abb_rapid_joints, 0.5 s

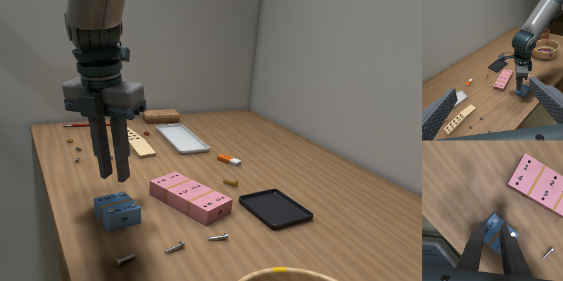R joints -50 127 27 112 -85 53 47, 565 -421 83, 13 -5 -99, -1 -100 5, 26. L joints 129 24 -118 105 -22 15 -44, 602 -125 414, 20 -86 -47, -98 -19 -7, 128. Torso joints 657. Camera 11 -798 392, 89 32 -34, 36 -93 7
T_ROB_R: MoveAbsJ [-50.0,127.1,27.2,111.7,-85.4,52.5,47.1], vmax, fine, tool0;
T_ROB_R: g_MoveTo 25.9;
T_ROB_L: MoveAbsJ [128.9,24.5,-117.6,104.9,-22.2,15.0,-43.6], vmax, fine, tool0;
T_ROB_L: g_MoveTo 128.0;
Set_torso [657.1];

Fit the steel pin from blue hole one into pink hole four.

T_ROB_R: MoveAbsJ [-57.1,129.5,29.9,101.3,-73.2,54.7,34.2], vmax, fine, tool0;
T_ROB_L: MoveAbsJ [129.0,24.5,-117.6,105.1,-22.2,15.0,-43.6], vmax, fine, tool0;
